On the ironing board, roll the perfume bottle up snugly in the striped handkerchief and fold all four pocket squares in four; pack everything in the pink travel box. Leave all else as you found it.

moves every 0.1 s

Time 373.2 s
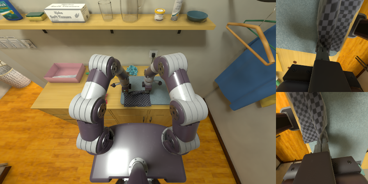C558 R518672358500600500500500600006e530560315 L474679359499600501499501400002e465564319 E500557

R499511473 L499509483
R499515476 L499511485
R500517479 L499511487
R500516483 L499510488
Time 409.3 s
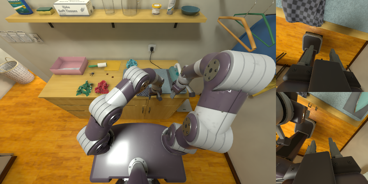C557 R563645335500600500582500557044e551539288 L531677347500600500600500505056e496572312 E500557

B479499500
hold
hold
hold
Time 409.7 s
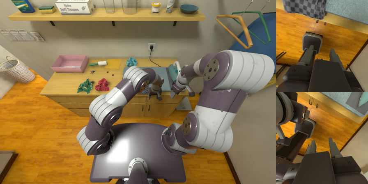C558 R563645335500600500582500557044e551539287 L532678347500600500600500505056e497572311 E500557

hold
hold
hold
hold
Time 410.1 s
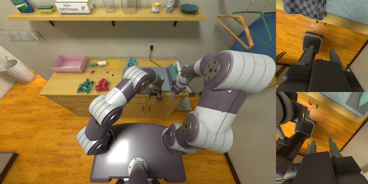C558 R563645334500600500582500557044e551539286 L532677346500600500600500505056e497572310 E500557

hold
L497501501502504498494
L495502501503508495500
L495501500504509494500
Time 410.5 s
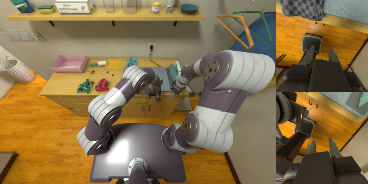C558 R563645334500600499582501557044e551539286 L531678346503600502600497500050e495571310 E500557

L495501500504509494500
L495502501504509494500
L495502502505509494500
L495502501505508495500
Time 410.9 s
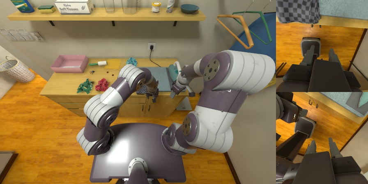C558 R563645334500600499582500557044e552539286 L529679347512599507598489486050e492569310 E500557

L494501501506508496500
L494502500506508497500
L494502501506508497500
L495502501506508497500
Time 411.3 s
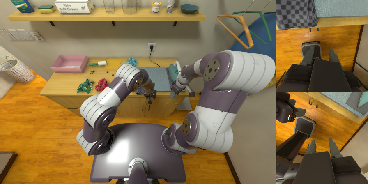C558 R563645334500600499582500557044e552539286 L527681348519597513595485473050e490568309 E500557

R499499499 L495501501507508496500
L494502501507507497500
L494502502508507499500
L494501502508507499500
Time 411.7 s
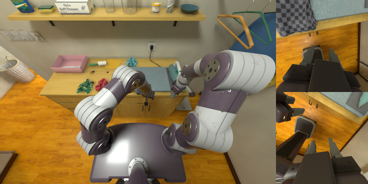C558 R563645334500600499582500557044e552539286 L525682349525595521591485461050e487569307 E500557

L494501501508507499500
L494502501508506499500
L494501501508506500500
L494501501509507501500
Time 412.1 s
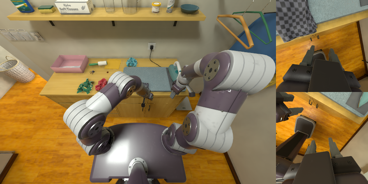C558 R563645334500600499582501557044e552539286 L523683350528591529586489450050e483573303 E500557

L494501502509506501500
L494502502509506502500
L493502502510506502500
L494501501510506502500
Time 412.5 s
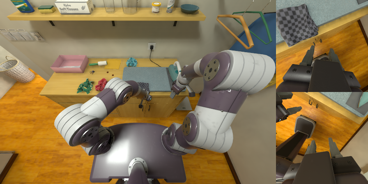C558 R563645334500600499582501557044e552539286 L521684352529587539581499441050e479577298 E500557

L494501501509505503500
L493501502510505504500
L493502502510505505500
L493502502510505505500
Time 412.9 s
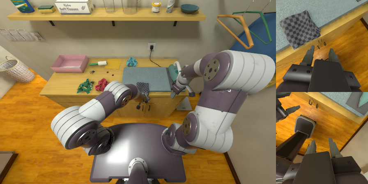C558 R563645334500600499582500557044e552539286 L518685353528583549576512436050e479578296 E500557

L493502502510505505500
L493501501510505506500
L493501501510505506500
L493501502510505507500
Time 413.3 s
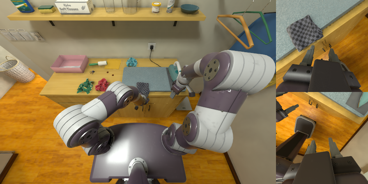C558 R563645334500600499582500557044e552539286 L516685354526577558569528433050e480579296 E500557

L492502502511504508500
L493502501511504508500
L493501501510504509500
L493501501510504509500
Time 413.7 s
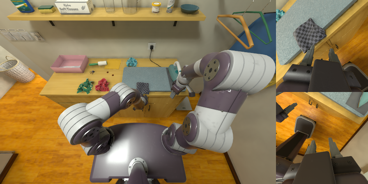C558 R563645334500600499582500557044e552539286 L513686355521570568560546434050e483582297 E500557

L493501502510504509500
L493501502510504510500
L493501502510504511500
L493501501510503511500
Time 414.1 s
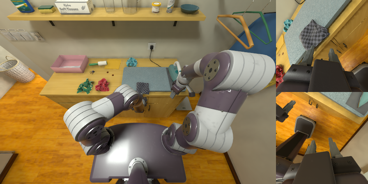C558 R563645334500600499582500557044e552539286 L510687356516562577547563439050e486585297 E500557

L492501501510503512500
L492500501510503512500
L493500501510503512500
L493501501510503512500
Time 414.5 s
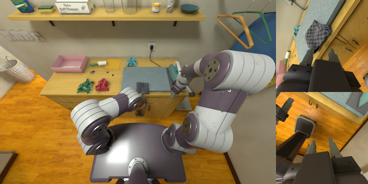C558 R563645334500600499582500557044e552539286 L507688357509553584532579447050e490590297 E500557

L492501501510503513500
L492501501509502514500
L493500501509502515500
L493500501509502515500
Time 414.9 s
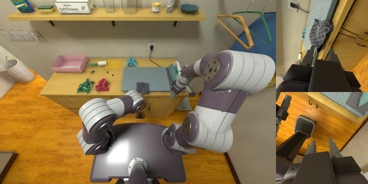C558 R563645334500600499582500557044e552539286 L504688358503542591512590458050e493596297 E500557

L493500500509502513500
L495500500506501508500
hold
hold
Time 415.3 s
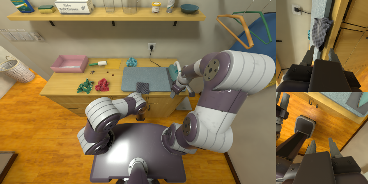C558 R563645334500600499582500557044e552539286 L503689358500534594500594466050e495601297 E500557

L502499508496500499506
L506499516492501499500
L506500517491501500500
L504501514491500500500
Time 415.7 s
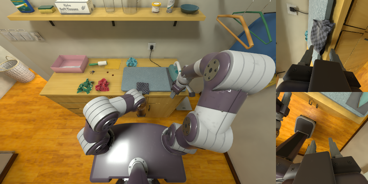C558 R563645334500600500582500557044e552539286 L505689364501542591500591458056e493597301 E500557

Re500500501 L503500511e494494505
L502499509
L501499507
L501500506
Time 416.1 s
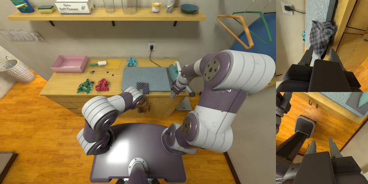C558 R563645334500600500582500557044e552539286 L506689368500546589500589454056e492596303 E500557

L501501504
L500501502
hold
L499499500
